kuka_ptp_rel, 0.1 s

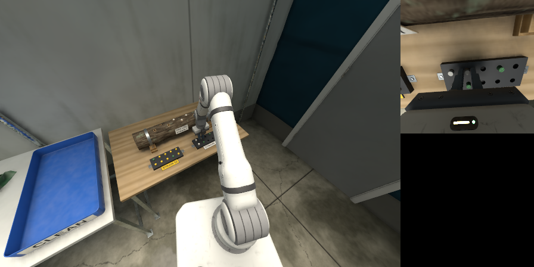R joints -3 52 95 0 33 -18, 632 32 34, 0 0 -100, 37 -93 1, 17. Torso joints 503. Camera 1 138 793, 66 -11 -75, -16 -99 0

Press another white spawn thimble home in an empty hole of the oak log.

PTP_REL {A1 -0.03, A2 0.12, A3 -0.09, A4 -0.01, A5 -0.01, A6 0.05}
GRIP(9.0)
